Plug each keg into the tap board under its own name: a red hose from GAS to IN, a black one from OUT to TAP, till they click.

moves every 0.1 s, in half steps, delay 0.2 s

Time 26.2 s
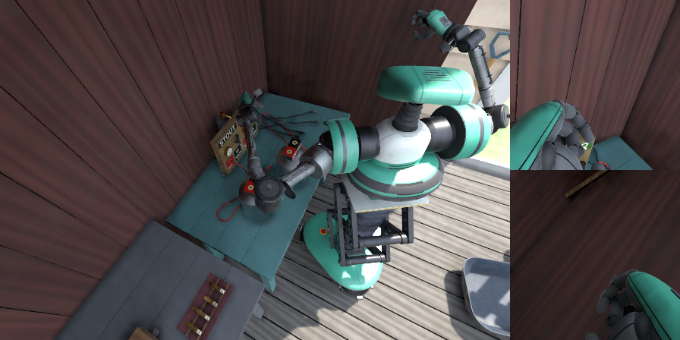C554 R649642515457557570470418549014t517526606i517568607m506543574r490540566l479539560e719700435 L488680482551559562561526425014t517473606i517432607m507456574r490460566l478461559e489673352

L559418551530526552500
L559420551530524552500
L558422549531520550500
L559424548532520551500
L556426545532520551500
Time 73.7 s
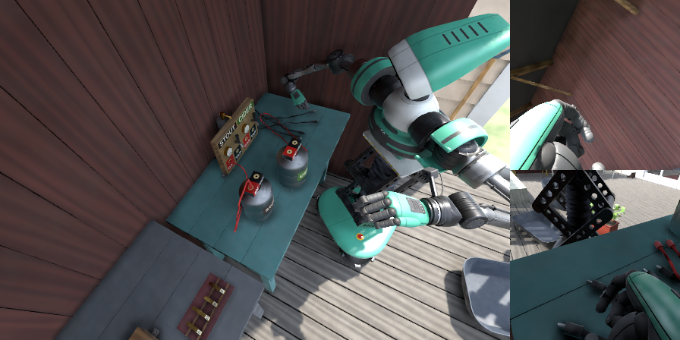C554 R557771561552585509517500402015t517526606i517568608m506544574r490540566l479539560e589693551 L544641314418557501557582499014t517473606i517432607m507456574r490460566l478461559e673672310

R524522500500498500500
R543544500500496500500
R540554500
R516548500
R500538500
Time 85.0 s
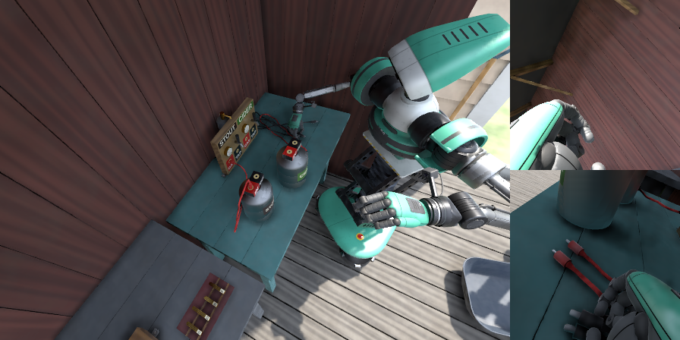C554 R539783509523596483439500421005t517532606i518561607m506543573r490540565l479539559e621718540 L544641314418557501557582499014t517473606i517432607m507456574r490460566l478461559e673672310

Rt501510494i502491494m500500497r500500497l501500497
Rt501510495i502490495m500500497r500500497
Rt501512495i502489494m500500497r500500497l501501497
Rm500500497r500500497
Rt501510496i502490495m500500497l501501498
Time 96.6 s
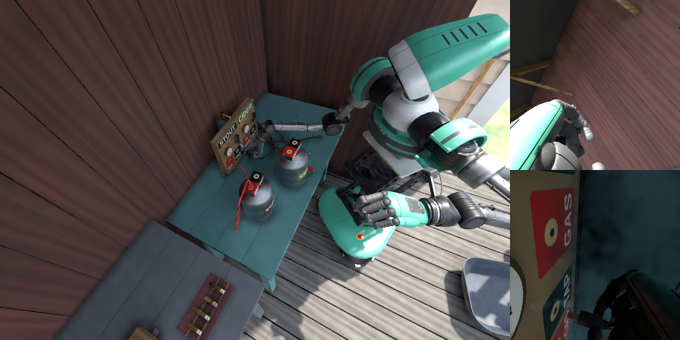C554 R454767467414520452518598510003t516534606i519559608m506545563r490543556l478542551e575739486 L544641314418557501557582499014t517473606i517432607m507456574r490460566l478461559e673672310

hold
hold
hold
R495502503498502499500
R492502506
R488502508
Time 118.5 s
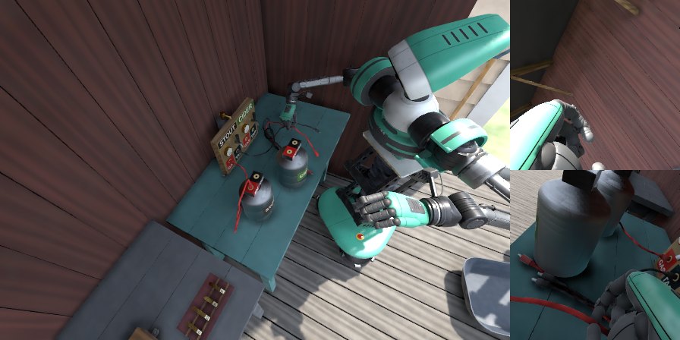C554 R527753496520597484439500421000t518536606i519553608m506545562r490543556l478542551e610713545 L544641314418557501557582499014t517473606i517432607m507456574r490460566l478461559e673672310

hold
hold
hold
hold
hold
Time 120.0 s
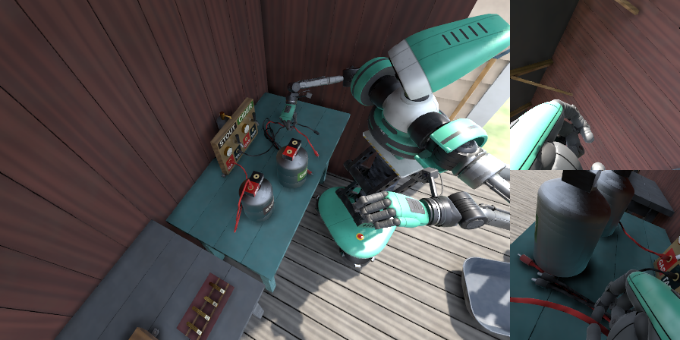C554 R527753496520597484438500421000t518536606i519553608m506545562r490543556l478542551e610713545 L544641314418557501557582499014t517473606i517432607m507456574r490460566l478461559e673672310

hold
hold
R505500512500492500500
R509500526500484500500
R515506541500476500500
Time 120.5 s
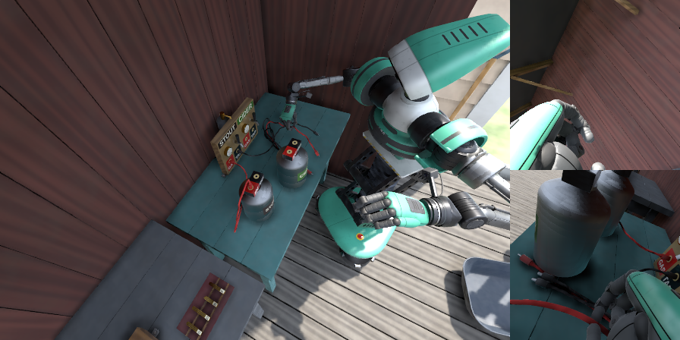C554 R527753496520597484439500421000t518536606i519553608m506545562r490543556l478542551e610713545 L544641314418557501557582499014t517473606i517432607m507456574r490460566l478461559e673672310

R520514551501472498500
R523526556501470498500
R523536559500470500500
R521544558500472500500
R521546555501474498500
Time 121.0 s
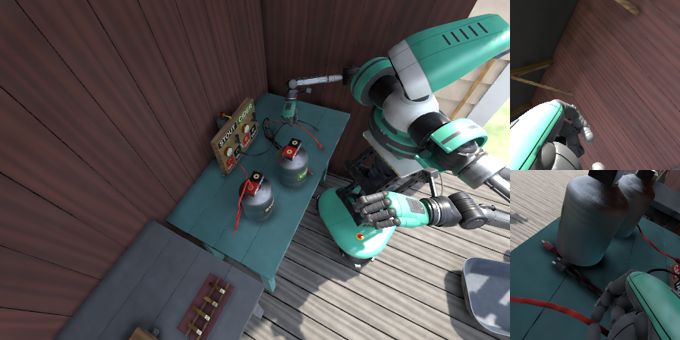C554 R531757508523597489458500409000t518536606i519553608m506545562r490543556l478542551e610712545 L544641314418557501557582499014t517473606i517432607m507456574r490460566l478461559e673672310

R518544547501478498500
R513542540500484500500
R511536530500490500500t501516491i503485490
R507528522502494501500t501511494i502489493m500501500
R504514511503496500500t500509496i501491495
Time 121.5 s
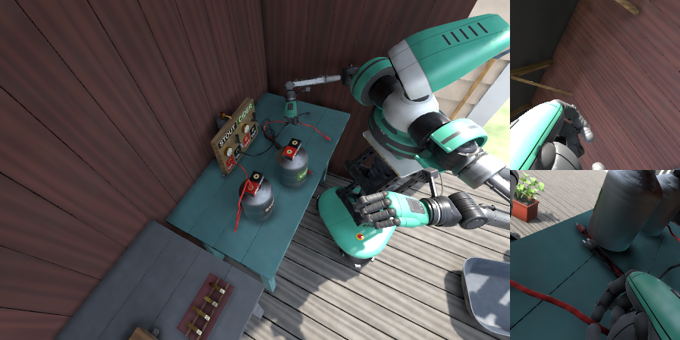C554 R536768520525597493475499403000t518536606i519553608m506545562r490543556l478542551e608712545 L544641314418557501557582499014t517473606i517432607m507456574r490460566l478461559e673672310

hold
hold
hold
R493518502
R487538502
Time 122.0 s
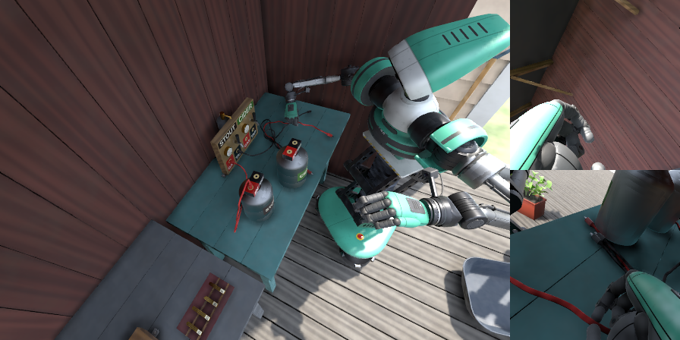C554 R536771522525597495478500403000t518536607i519553609m506545562r490543556l478542551e608712545 L544641314418557501557582499014t517473606i517432607m507456574r490460566l478461559e673672310

R482554503
R480554502t501511494i502490493e470508492
R482546500t501513493i503488492
R486536501t501514492i502487491
R493524502t501513493
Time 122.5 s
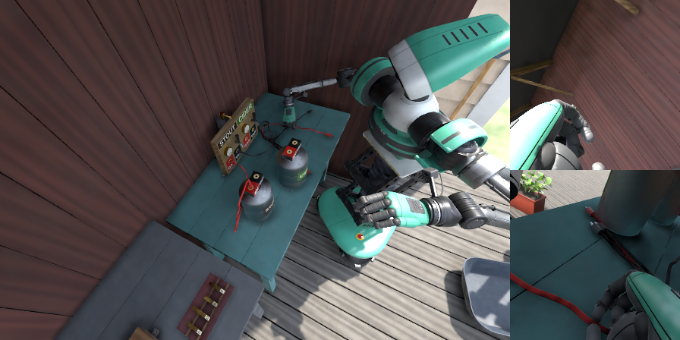C554 R533781523526596494478500403000t518536607i520554609m506545562r490543556l478542551e601714544 L544641314418557501557582499014t517473606i517432607m507456574r490460566l478461559e673672310

R497514500t501510495i502490494
Rt500506497i500495496m500499503r500499502l500499501
Rt500497499i499506498m500499506r500499504l501498505
Rt499491500i498513499m500498509r500496507l500499506
Rt499489501i498514499m500499505r500498508l501498507
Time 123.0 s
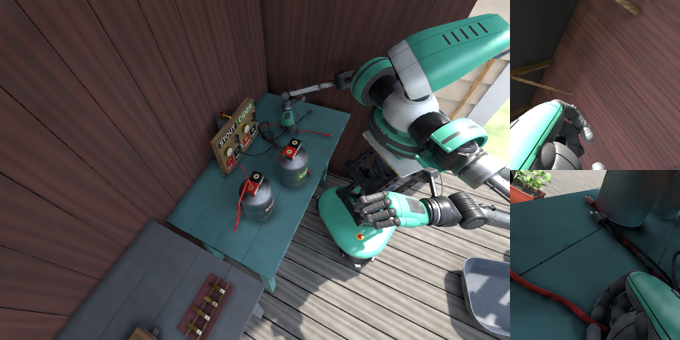C554 R531786523525597495478500403000t518536607i519554609m506545564r490543557l478541551e599716542 L544641314418557501557582499014t517473606i517432607m507456574r490460566l478461559e673672310

hold
Rt500497500i500503500m500500504
Rr500500502l500500501
Rr500500501
hold
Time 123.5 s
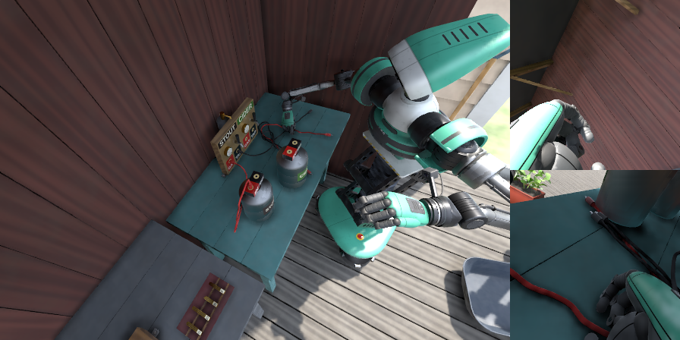C554 R531786523525597495478500403014t517526607i517568607m506543572r490540565l479539559e599716542 L544641314418557501557582499014t517473606i517432607m507456574r490460566l478461559e673672310

hold
B503503498
B511511491
B522521482
B531529475
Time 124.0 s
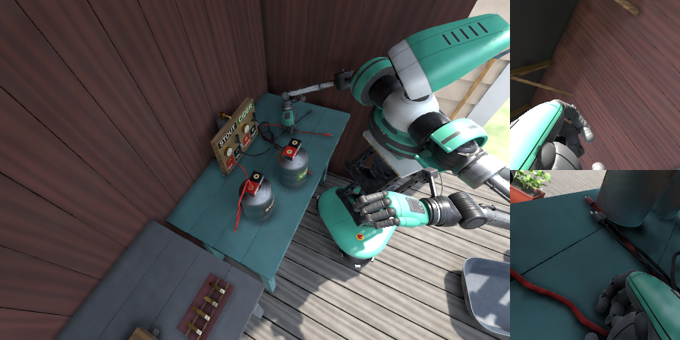C554 R532786522525597494477500403014t517526606i518568607m506543574r490540566l478539559e599716541 L543641314418557501557582498014t517473606i517432607m507456574r490460566l478461559e671672308

B534532473
B531530476
B522521483
B510510492
Rt499500500
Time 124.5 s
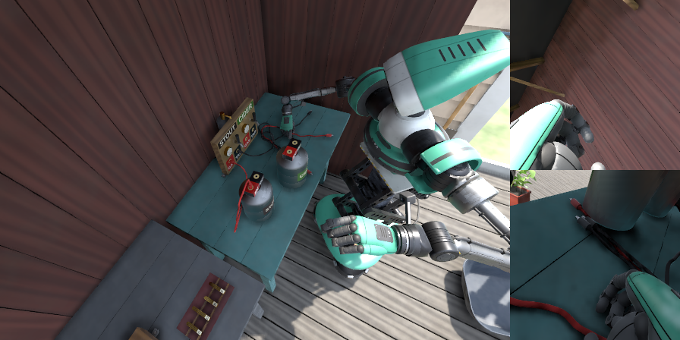C554 R528786511525597493469501405014t518526606i518568607m506543574r490540566l478539559e599716525 L522643301418557509557582494014t517473606i517432607m507456574r490460566l478461559e651672287

hold
hold
hold
R498498496500500500500
hold
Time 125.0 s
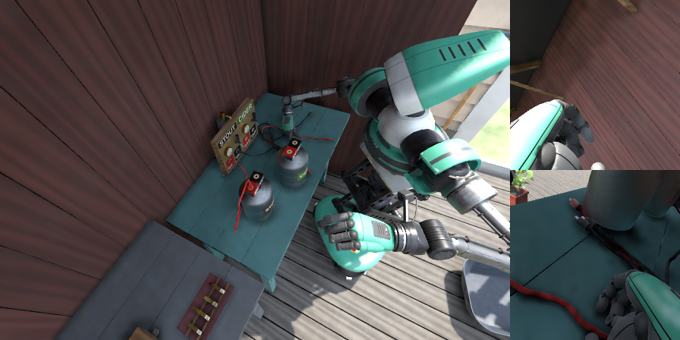C554 R529786512525597492469500405014t517526606i518568607m506543574r490540566l478539559e599716525 L523641303418557508556582494014t517473606i517432607m507456574r490460566l478461559e650672287

R502500501
hold
hold
hold
R517480502
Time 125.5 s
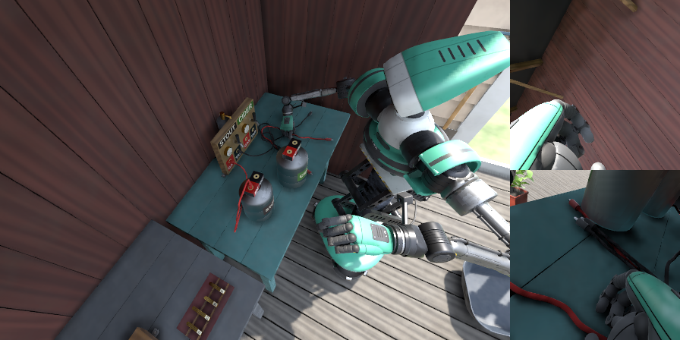C554 R529786512524597492469500405014t517526606i518568607m506543574r490540566l478539559e599716525 L522641303418557509556582494014t517473606i517432607m507456574r490460566l478461559e650672287

R540462505501500498500
R572458509504498493500
R596466508506496484500
R610472504505496478500
R612472501502496476500
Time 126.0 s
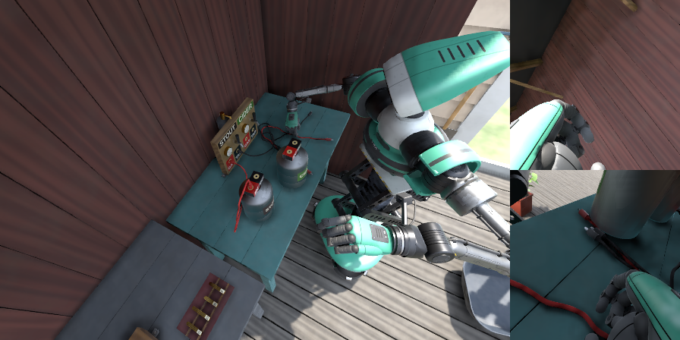C554 R542779513529596495470504405014t517526606i518568607m506543574r490540566l478539559e611711527 L522641303418557509556582494014t517473606i517432607m507456574r490460566l478461559e650672287

R612472496495496478500
R609472493488496480500
R594482488485496484500e557486486
R571492487484496489500e542488488
R540498490488498495500
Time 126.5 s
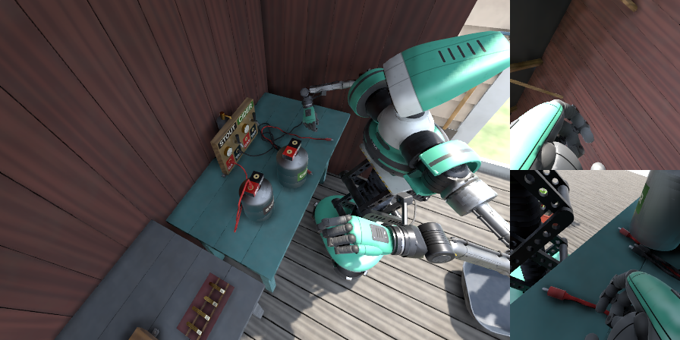C554 R570772512545589492474504404014t517526606i518568607m506543574r490540566l478539559e629707525 L522641303418557509556582494014t517473606i517432607m507456574r490460566l478461559e650672287

R514500496
hold
hold
R507512477500500497500
R515524452
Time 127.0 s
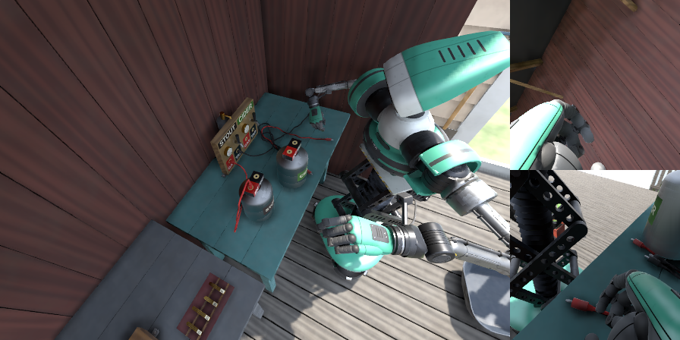C554 R575772511546588488475500403014t517526606i518568607m506543574r490540566l478539559e632706523 L522641303418557509557582494014t517473606i517432607m507456574r490460566l478461559e650672287

R519530438
R517530441500498500500
R510538464
R503546487
R500540500
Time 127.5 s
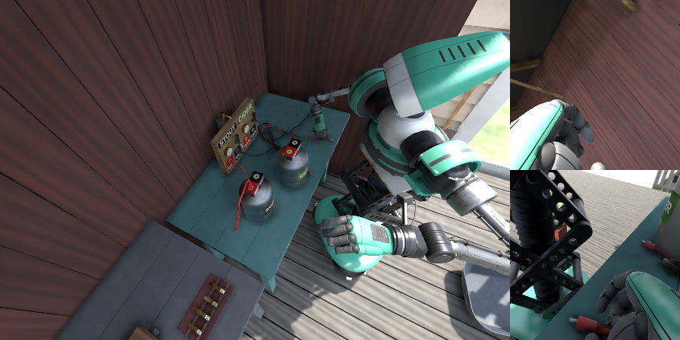C554 R578779499548587488476500403014t517526606i518568607m506543574r490540566l478539559e635709520 L522641302418557509557582494014t517473606i517432607m507456574r490460566l478461559e650672287

R499526502
R500512500
hold
hold
hold
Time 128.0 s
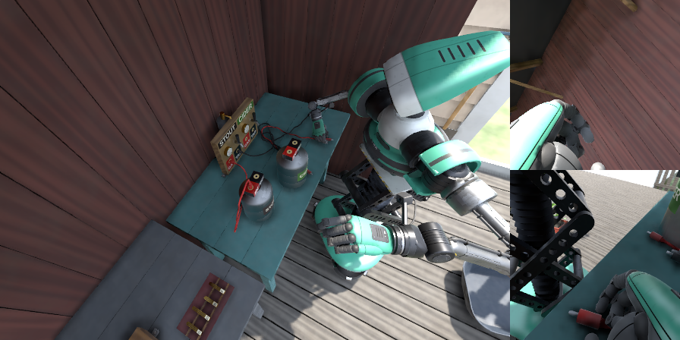C554 R579785499548587488476500403014t517526606i518568607m506543574r490540566l478539559e633711520 L522641303418557509557582494014t517473606i517432607m507456574r490460566l478461559e650672287

R500500500
R500504497
R498508496
hold
hold
R500500500
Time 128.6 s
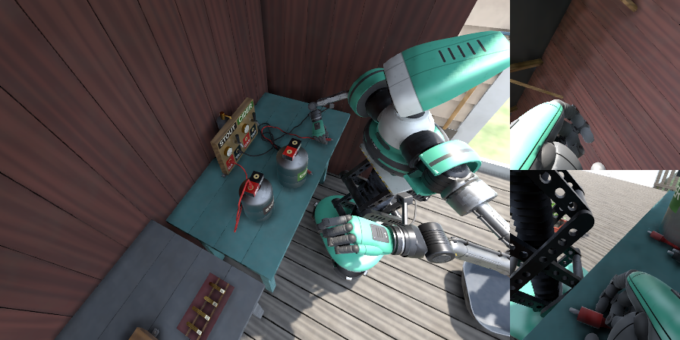C554 R578786498548587488476500403014t517526606i518568607m506543574r490540566l478539559e633712520 L522641303418557509557582494014t517473606i517432607m507456574r490460566l478461559e650672287

R500502500t501503500i500498500
Rt501505500i500495500
hold
Ri500495500
Rt500502500i500501500
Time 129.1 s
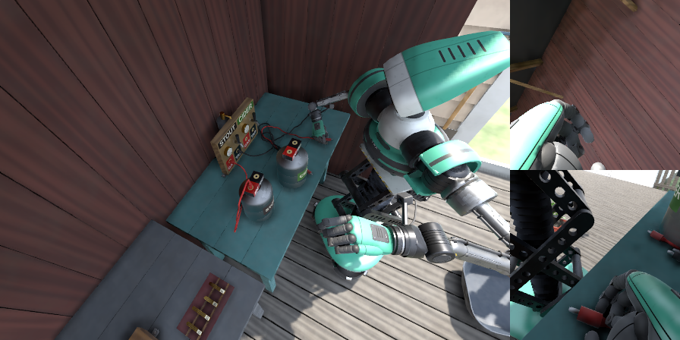C554 R578787498547587488476500403009t518530607i518564608m506543574r490540566l478539559e633712520 L522641303418557509556582494014t517473606i517432607m507456574r490460566l478461559e650672287

Ri500501500
Rt500502500
Rt500503500
Rt500503500
Rt500503500
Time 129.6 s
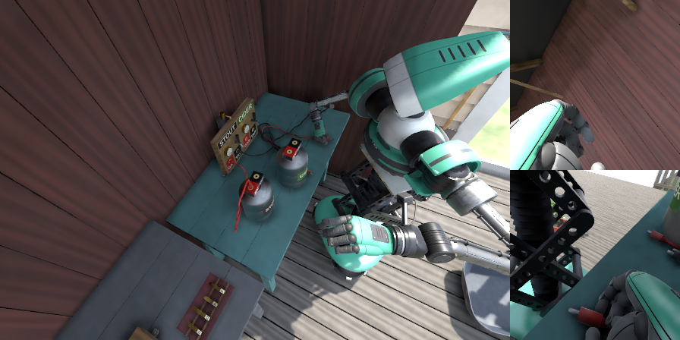C554 R578787498547587488476500403006t518533607i518565608m506543574r490540566l478539559e633712520 L522641303418557509556582494014t517473606i517432607m507456574r490460566l478461559e650672287

R500502500t500499500
Rt501505496i502492496m500500499r500500499l501500499
R500504500t502514491i503484492m500500497r500500497l501500497
Rt502520487i504479488m500500497
Rt502520488m500500497r500500497l501500497
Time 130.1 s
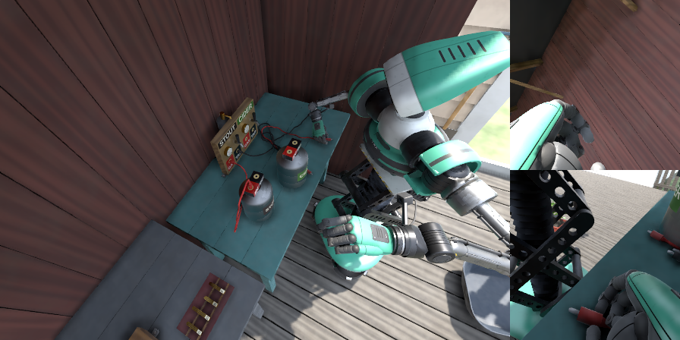C554 R578787498547587488476500403002t518535605i519562606m506543572r490540565l479539558e633712520 L522641303418557509556582494014t517473606i517432607m507456574r490460566l478461559e650672287

R502502501m500500497r500500497l501501497
R502504501m500500497
Rm500500497r500500497l500500498
R500504500i504481489m500500497l500500498
Rm500500497r500501497l500500498
hold
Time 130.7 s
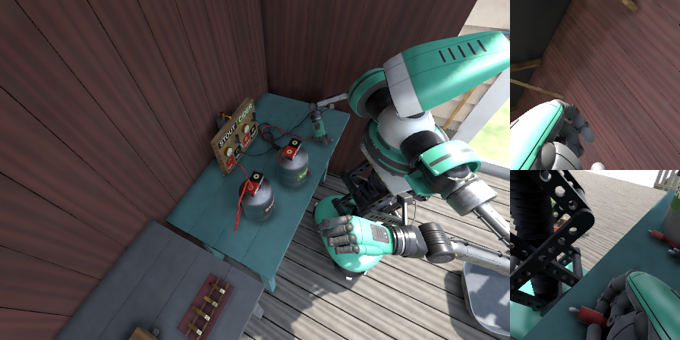C554 R578787498547587488476500403001t518536605i518561606m507544566r490540560l479540553e633712520 L522641302418557509556582494014t517473606i517432607m507456574r490460566l478461559e650672287

Rt502520488m500501498r500501498l500501498
hold
Rm500501498r500501498
hold
R499498502t503521486i505480488l500501500
R496494502500504494500t503522485i505479487r499501499
R492484501497510485500t503523485i505478486l500501500
R476466500493522471500
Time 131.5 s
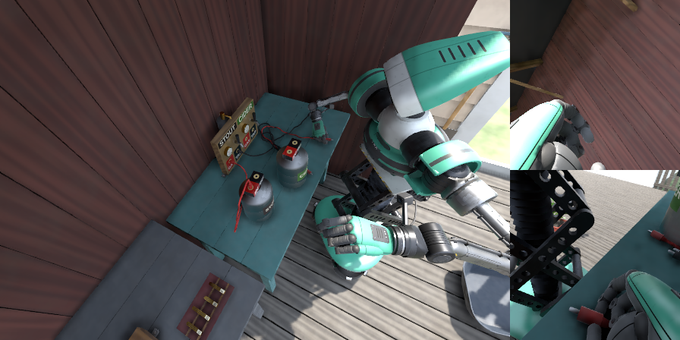C554 R578787498548587488475500403001t518537605i518561606m507545563r490542556l478541551e632712520 L522641303418557509557582494014t517473606i517432607m507456574r490460566l478461559e650672287

R459448499491534458500
R447442497489540451500
R442444497489540448500
R439448498489540448500
R436452495488542450500
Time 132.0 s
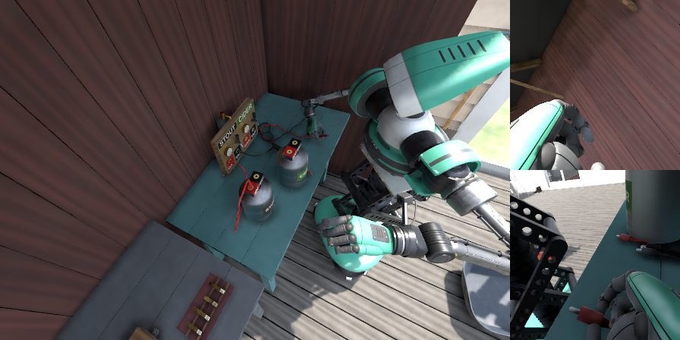C554 R569774497569564466451506413001t518537605i518561607m507545563r490543556l478542551e622714523 L522641303418557509556582494014t517473606i517432607m507456574r490460566l478461559e650672287

R434458494489542451500
R433462492489542451500
R430466493488544453500e463504503
R430470493488544453500
R430472493488544453500
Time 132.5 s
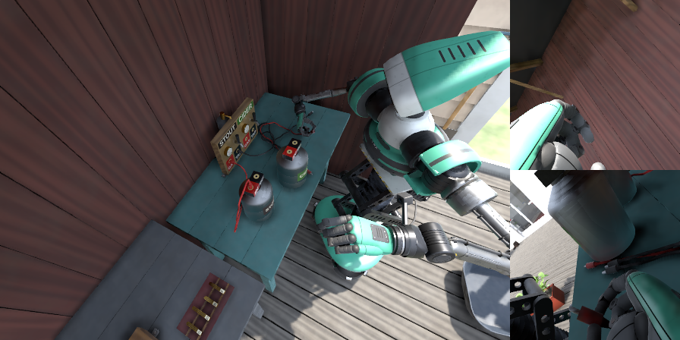C554 R552762494571528435429525434001t518537605i518561607m507545563r490543556l478542551e611716524 L522641303418557509556582494014t517473606i517432607m507456574r490460566l478461559e650672287

R428476491486544451500
R430480490485544453500
R430484490487544454500
R428486489487544454500
R427490487485544453500e500504497
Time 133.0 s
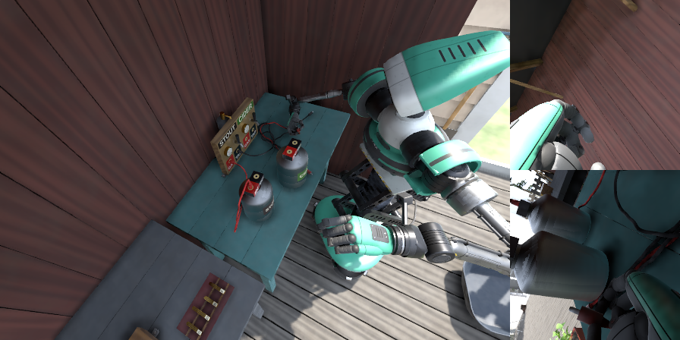C554 R533755491545494411425550458001t518537605i518561607m507545563r490543556l478542551e606718523 L522641303418557509557582494014t517473606i517432607m507456574r490460566l478461559e650672287

R427494487484546454500e501504498
R427498487484546454500
R427500487484544454500
R426504484484544454500
R426510484484544454500
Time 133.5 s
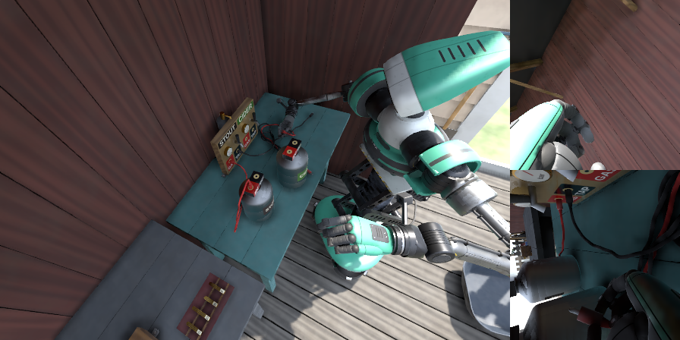C554 R512753487502470404438575476001t518537605i518561606m507545563r490543556l478542551e606720522 L522641303418557509557582494014t517473606i517432607m507456574r490460566l478461559e650672287

R426514484482544453500
R426520484482544453500
R426524484482544453500e479490509
R428532489481542452500
R431538491481540455500
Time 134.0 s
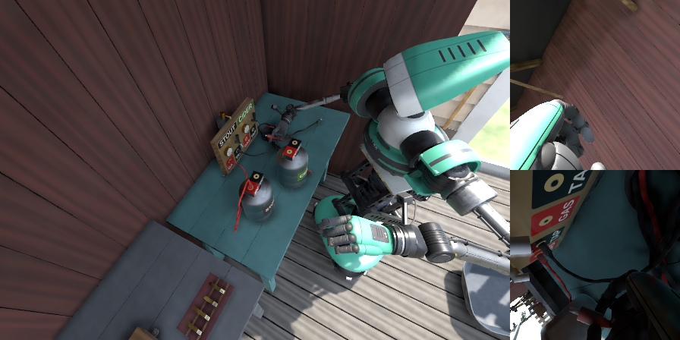C554 R492756484454465418465592481001t518537605i518561606m507545563r490543556l478542551e603720522 L522641303418557509557582494014t517473606i517432607m507456574r490460566l478461559e650672287

R444542497483536462500
R460540500486528470500
R480526502493516481500
hold
R500500500500502497500
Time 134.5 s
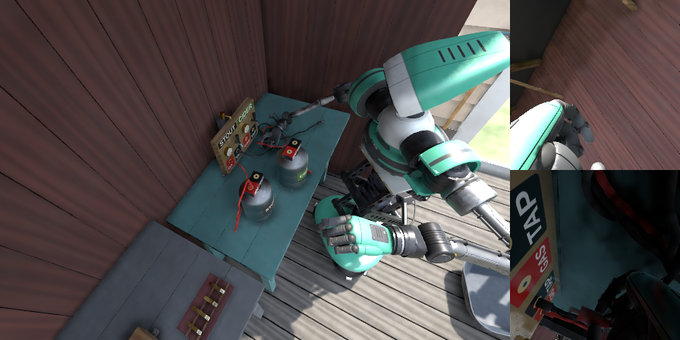C554 R478766483426474438487596475001t518537605i518561606m507545563r490543556l478542551e595719522 L522641303418557509557582494014t517473606i517432607m507456574r490460566l478461559e650672287

hold
hold
R475498513
R451496526502502501500
R444494531
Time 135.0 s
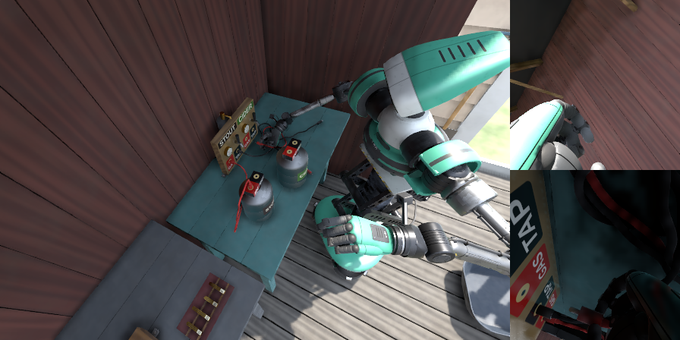C554 R477766484425475439488596475001t518537605i518561606m507545563r490543556l478542551e594719522 L522641303418557509556582494014t517473606i517432607m507456574r490460566l478461559e650672287

R458496525
R477496515
hold
hold
R500500500
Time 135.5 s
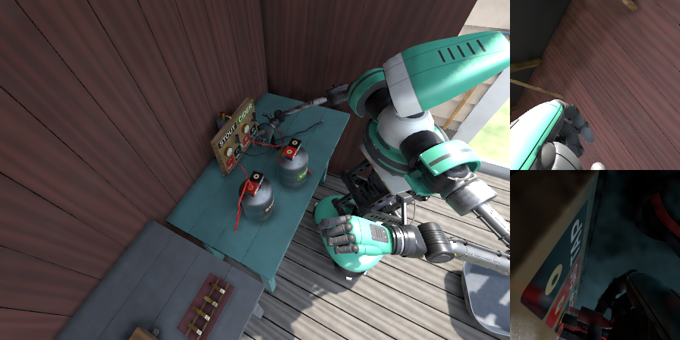C554 R468765489425475439488596475001t518537605i518561606m507545563r490543556l478542551e586720519 L522641303418557509557582494014t517473606i517432607m507456574r490460566l478461559e650672287

hold
hold
R495498503498502499500
R491498508498504499500
R487500510
R487502510
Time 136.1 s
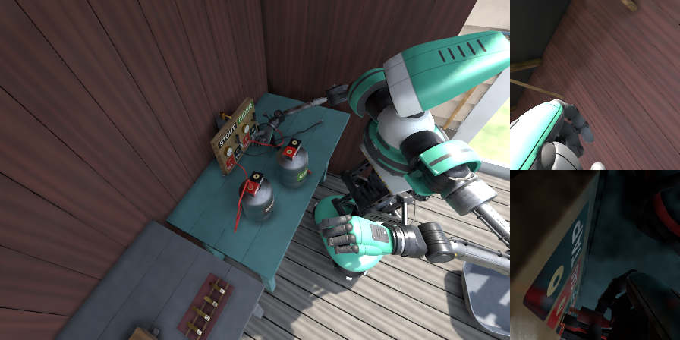C554 R467765490424475440488596475001t518537605i518561606m507545563r490543556l478542551e585720519 L522641303418557509557582494014t517473606i517432607m507456574r490460566l478461559e650672287

R485500508
R488500508
R489498507
hold
hold
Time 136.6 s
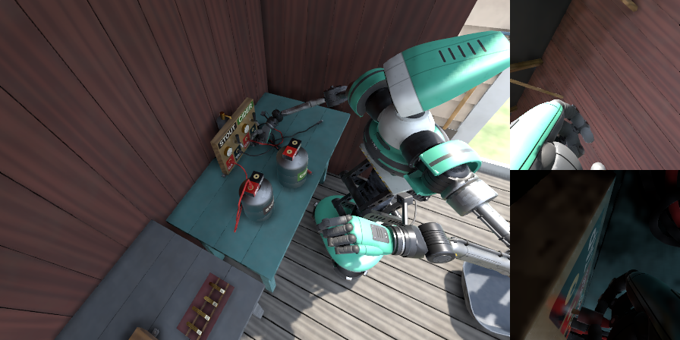C554 R464765491424475440488596475001t517537605i518561607m507545563r490543556l478542551e582721517 L523641302418557509556582494014t517473606i517432607m507456574r490460566l478461559e650672287

R496498505
hold
R491496508
R485494511
R483492514
R483492514
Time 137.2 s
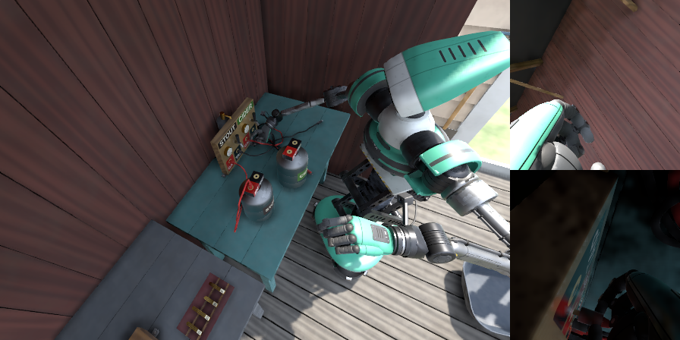C554 R463765492424475440488596475001t517537605i518561607m507545563r490543556l478542551e581721517 L523641302418557509556582494014t517473606i517432607m507456574r490460566l478461559e650672287

R480490517
R476488519
hold
hold
hold
